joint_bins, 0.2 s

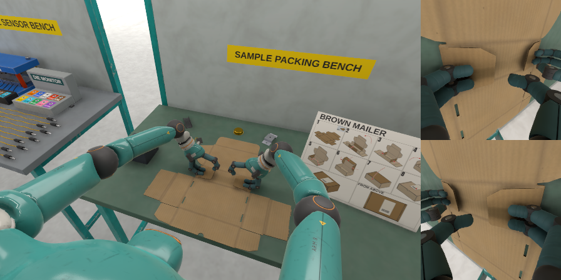R joints 78 29 -68 38 -66 65 -78, 613 -70 28, 0 58 -82, -1 -82 -58, 48, tips 0 -33 129, 12 31 131, -12 32 131. L joints 74 25 -53 37 -80 69 -77, 612 54 27, 0 -58 -82, -1 -82 58, 48, tips 0 33 130, 12 -32 130, -12 -32 131. Torso joints 473. Base. Camera 14 -173 752, 71 26 -65, 34 -94 -1

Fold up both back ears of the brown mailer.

131 126 123 128 123 128 134 99 128 128 128 128 128 128 128 128 128 131 126 124 127 124 128 133 99 128 128 128 128 128 128 128 128 128 128 128 128 128
